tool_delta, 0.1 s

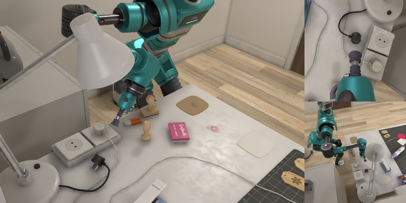R -81 542 646, -42 78 -47, -91 -32 27, 40. Camera 663, 2 58 81, 100 -4 0

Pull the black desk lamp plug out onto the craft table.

R500499499
